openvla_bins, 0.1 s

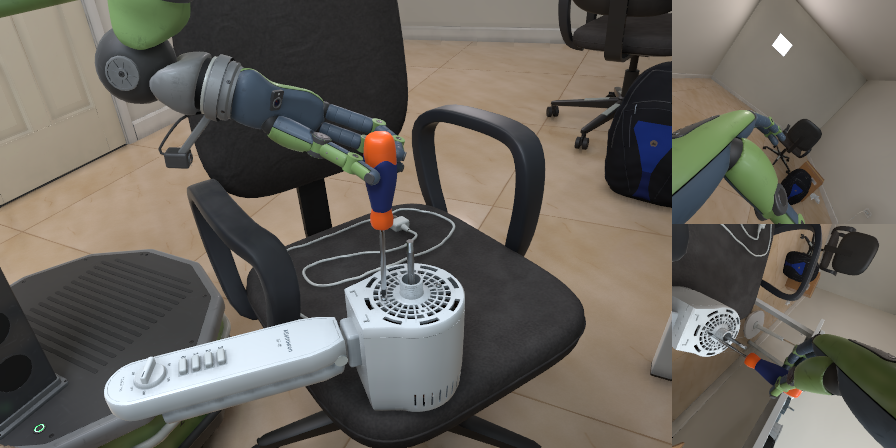R 29 -57 525, 72 53 -44, 64 -26 73, 21, tips 25 48 145, 21 88 145, 5 80 147. L -296 -662 1098, 98 21 0, -13 62 -77, 118, tips 15 27 141, 23 -110 144, 6 -110 144. Camera 987, -10 -85 -52

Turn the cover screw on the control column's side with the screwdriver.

130 128 127 125 109 117 14 128 128 128 128 128 128 128 128 128 128 128 128 128 128 128 255 128 128 128 128 128 128 128 128 128
